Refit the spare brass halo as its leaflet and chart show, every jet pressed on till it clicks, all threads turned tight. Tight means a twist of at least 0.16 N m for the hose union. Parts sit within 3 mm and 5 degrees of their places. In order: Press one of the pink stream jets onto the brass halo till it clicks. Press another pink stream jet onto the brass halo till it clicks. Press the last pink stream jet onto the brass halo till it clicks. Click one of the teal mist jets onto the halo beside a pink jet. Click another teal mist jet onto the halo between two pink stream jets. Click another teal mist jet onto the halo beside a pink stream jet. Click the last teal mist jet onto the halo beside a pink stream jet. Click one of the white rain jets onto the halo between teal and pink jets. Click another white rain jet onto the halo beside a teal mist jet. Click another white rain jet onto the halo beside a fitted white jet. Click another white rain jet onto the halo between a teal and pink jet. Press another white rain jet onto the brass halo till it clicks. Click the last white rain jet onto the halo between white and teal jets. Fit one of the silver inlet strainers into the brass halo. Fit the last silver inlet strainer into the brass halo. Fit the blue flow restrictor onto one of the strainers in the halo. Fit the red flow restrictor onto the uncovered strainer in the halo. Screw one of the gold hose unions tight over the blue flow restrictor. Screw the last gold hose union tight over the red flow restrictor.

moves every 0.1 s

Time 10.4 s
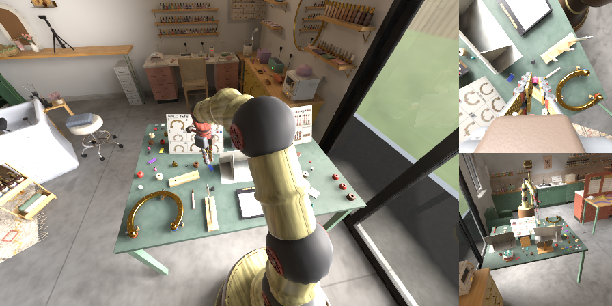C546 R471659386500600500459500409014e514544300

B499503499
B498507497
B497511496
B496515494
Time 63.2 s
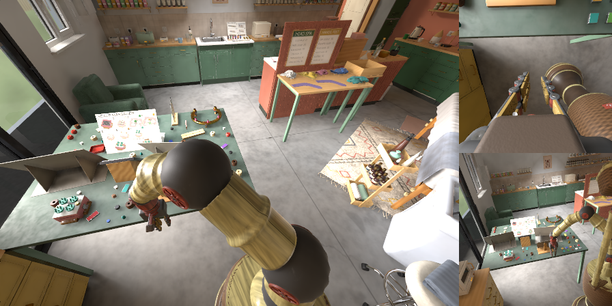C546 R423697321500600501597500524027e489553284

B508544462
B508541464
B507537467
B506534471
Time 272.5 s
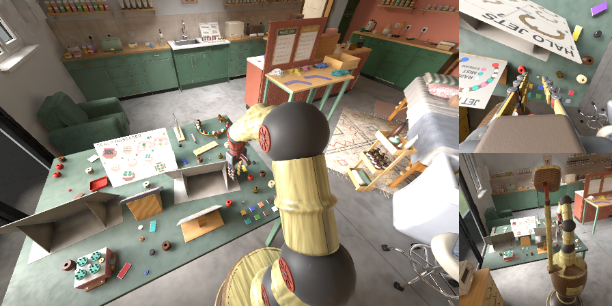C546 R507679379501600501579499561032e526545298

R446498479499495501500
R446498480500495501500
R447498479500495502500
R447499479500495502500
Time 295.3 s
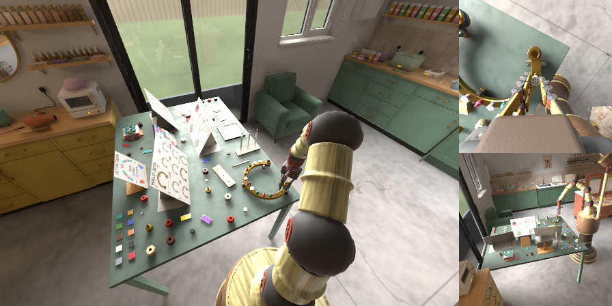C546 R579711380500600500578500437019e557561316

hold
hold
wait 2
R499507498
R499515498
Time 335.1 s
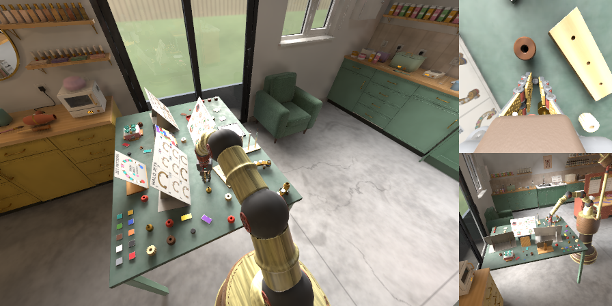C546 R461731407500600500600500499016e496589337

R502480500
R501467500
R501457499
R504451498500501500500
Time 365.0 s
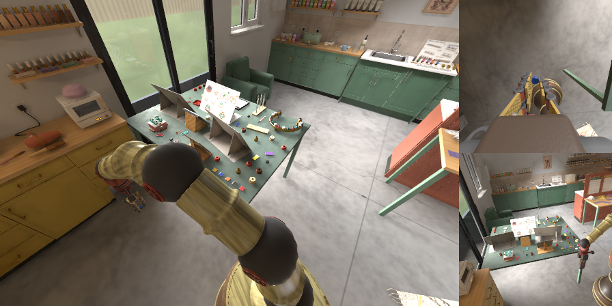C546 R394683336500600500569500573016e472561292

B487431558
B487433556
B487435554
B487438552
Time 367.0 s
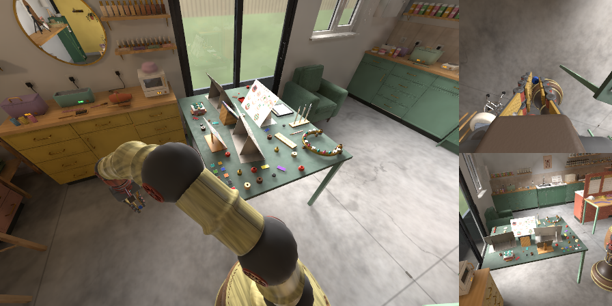C546 R394683336500600500569500573016e474561291

B500491500
B500487500
B500482500
B500477499
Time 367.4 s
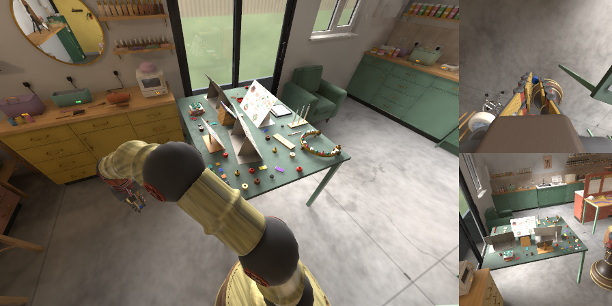C546 R395682336500600500569500573016e475560290

B500472499
B500468500
B500464500
B500460499
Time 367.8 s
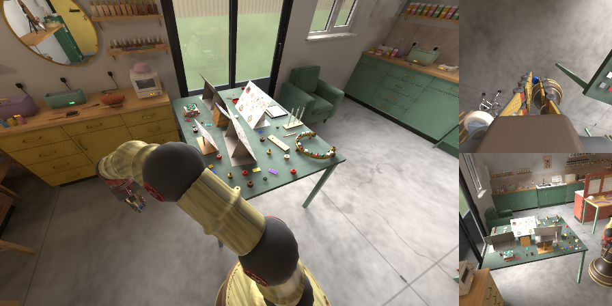C546 R395683336500600500569500573016e474560290

B500456499
B500452499
B500449499
B500445499
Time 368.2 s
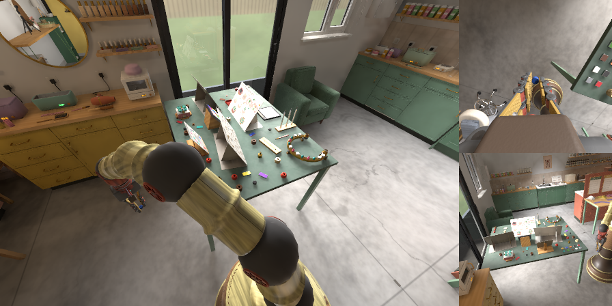C546 R395682336500600500569500573016e473560290

B500442499
B500439499
B500436499
B500433499
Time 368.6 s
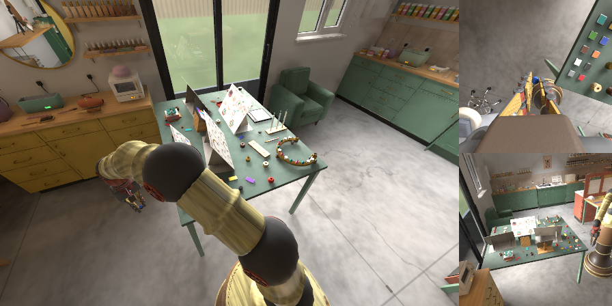C546 R395683336500600500569500573016e476560291

B500431499
B500429499
B500427499
B500425499
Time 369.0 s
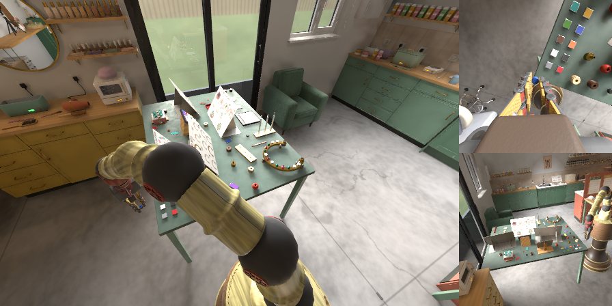C546 R395683336500600500569500573016e472560289

B500424499
B500423499
B500423499
B500422499
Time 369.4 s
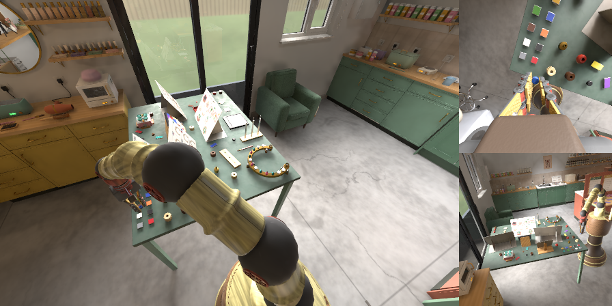C546 R395683336500600500569500573016e471560289

B500422499
B500422499
B500422498
B500423498
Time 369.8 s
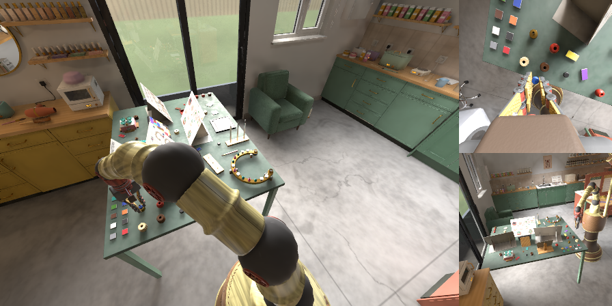C546 R395683336500600500569500573016e471560289

B500424499
B500425499
B500426499
B500428499
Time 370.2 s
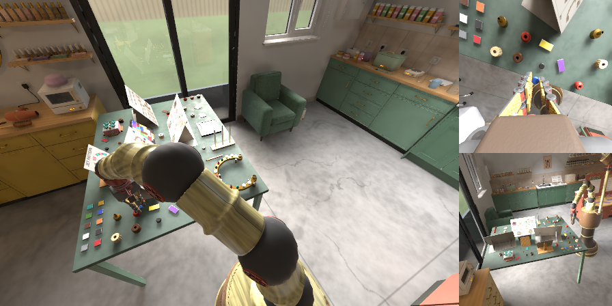C546 R394683336500600500569500573016e471561289

B500430499
B500433499
B500435499
B500438499
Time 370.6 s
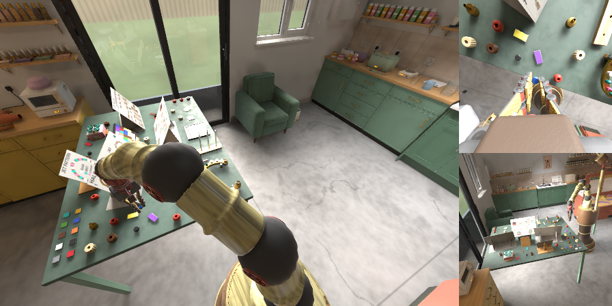C546 R394683336500600500569500573016e474561291

B500441499
B500444499
B500447499
B500450500
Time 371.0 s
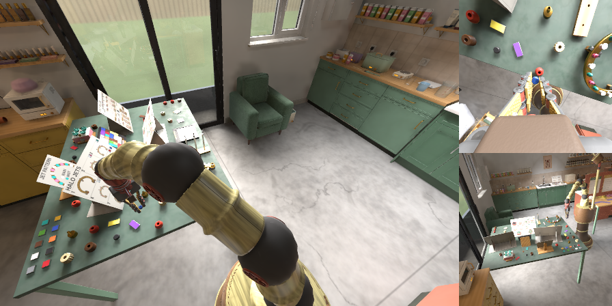C546 R394683336500600500569500573016e472561289

B500454500
B500458499
B500463499
B500467499
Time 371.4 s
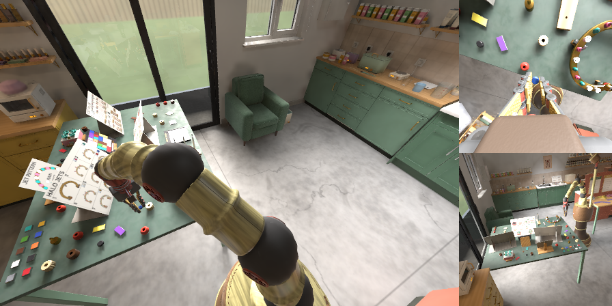C546 R394683336500600500569501573016e472561290

B500471500
B500475500
B500480500
B500484500
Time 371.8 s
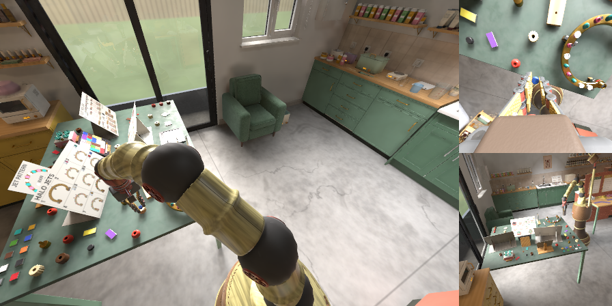C546 R394683336500600500569500573016e473561290

B500489500
B500494500
B500497500
B501497503
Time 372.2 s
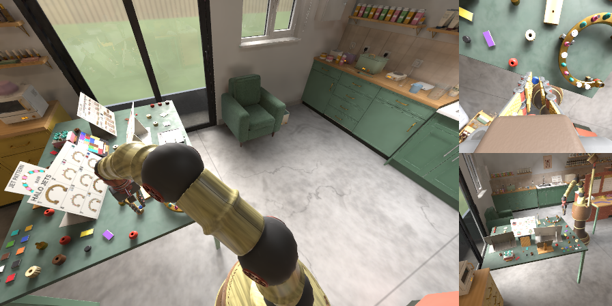C546 R394683336500600500569500573016e475561291

B502493507
B504488511
B506483515
B507479519
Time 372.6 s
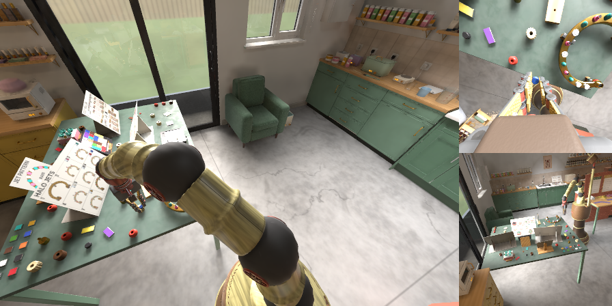C546 R395682336500600500569500573016e475560291

B509474522
B511470526
B512466530
B514462534
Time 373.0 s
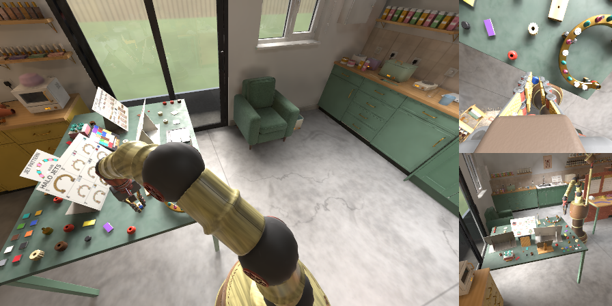C546 R395683336500600500569500573016e475560291

B515458538
B517455541
B518451544
B520448546
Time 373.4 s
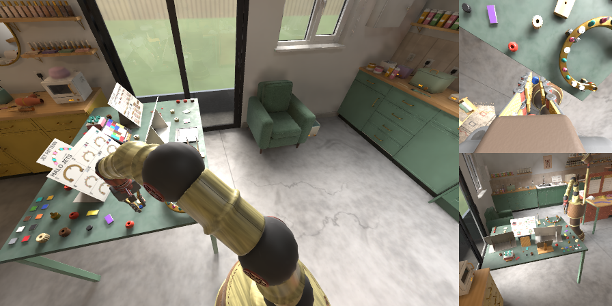C546 R395683336500600500569500573016e474560290

B521445549
B522442552
B523439555
B524437557
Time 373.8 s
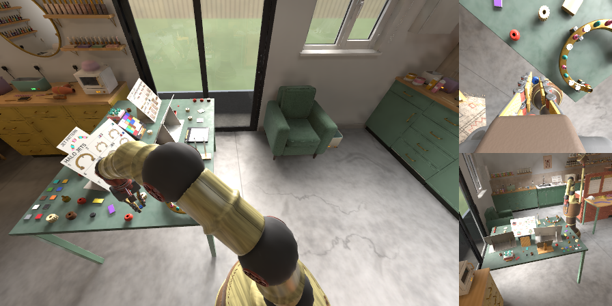C546 R395682336500600500569500573016e473561290

B526435559
B527433560
B527431562
B527430563
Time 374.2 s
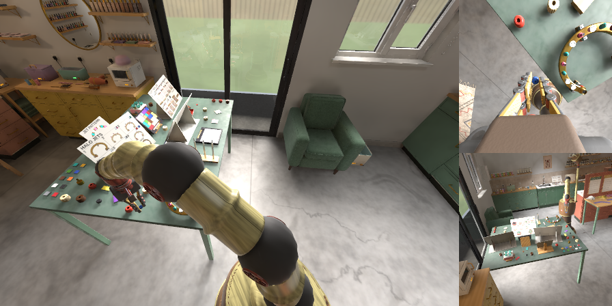C546 R395683336500600500569500573016e473561290

B528429564
B528428565
B529428565
B529428565
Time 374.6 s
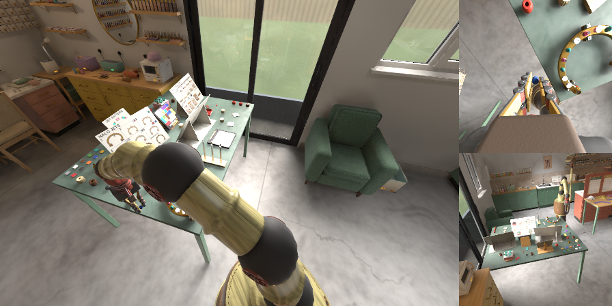C546 R394682336500600500569500573016e472561290

B529428565
B528428566
B528428565
B528429564
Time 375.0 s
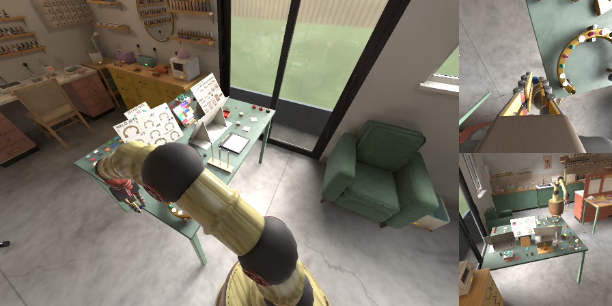C546 R394683336500600500569500573016e472561290

B528430562
B527432561
B526434560
B525436558
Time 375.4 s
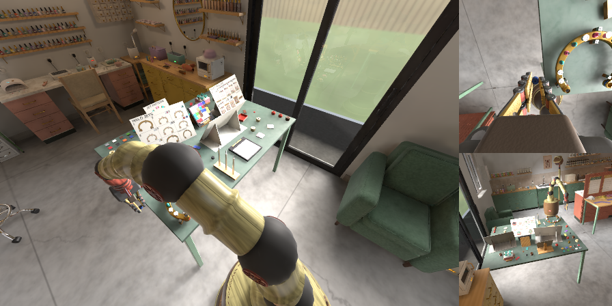C546 R394683336500600500569500573016e472561290

B524438556
B523440554
B522443552
B521445549
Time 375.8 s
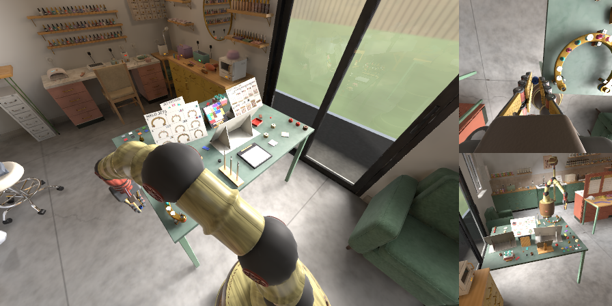C546 R394683336500600500569500573016e473561290

B519449546
B518452543
B516456539
B515459536
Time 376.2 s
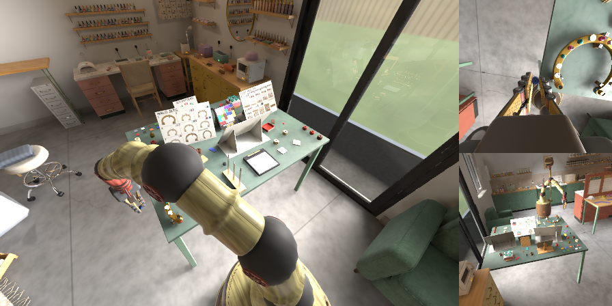C546 R394683336500600500569500573016e473561290

B513463533
B512467530
B510472525
B509476521
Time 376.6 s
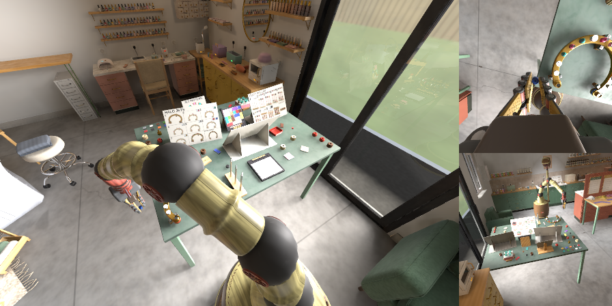C546 R394683336500600500569500573016e474561290

B507480518
B505485514
B503489510
B502494505
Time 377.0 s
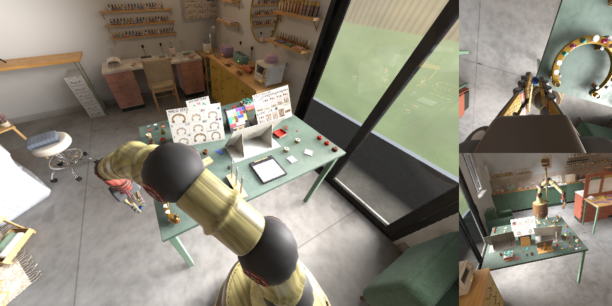C546 R394683335500600500569500573016e474561290

B501497502
B502494500
B504487500
B506478500
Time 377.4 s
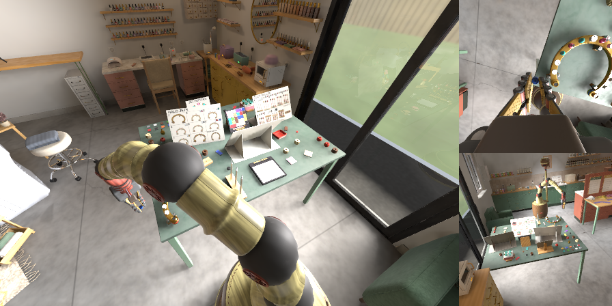C546 R395683336500600500569500573016e476560291

B508470499
B510462499
B512456499
B513450500
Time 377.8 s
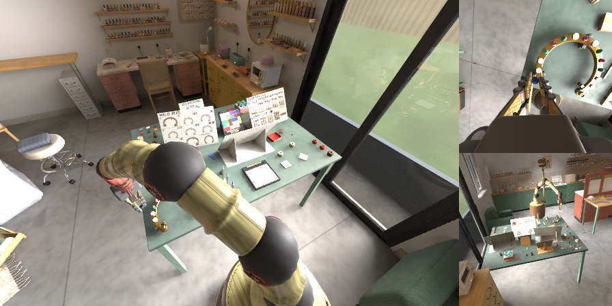C546 R395682336500600500569500573016e474560290

B515444500
B516439499
B517435499
B518432499
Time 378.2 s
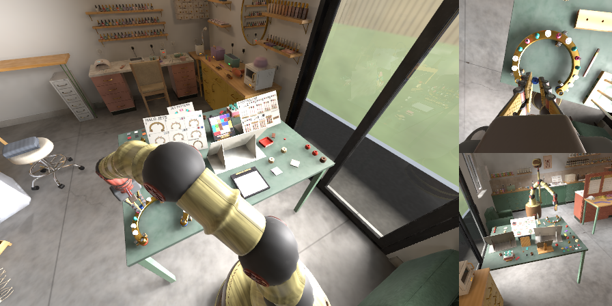C546 R395682336500600500569500573016e473560289

B519430499
B519429499
B519429499
B518430499
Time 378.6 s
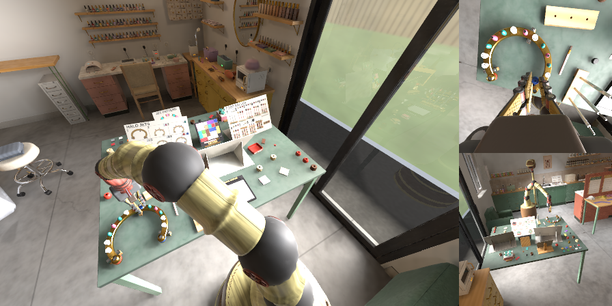C546 R395683336500600500569500573016e472561288

B518432499
B517435499
B516439499
B515444499
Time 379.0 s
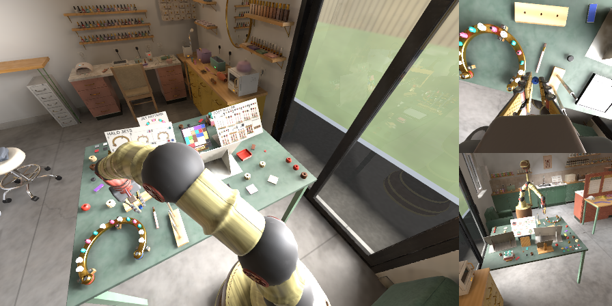C546 R394683335500600500569501573016e472561288

B514450499
B512456500
B510463500
B508470500
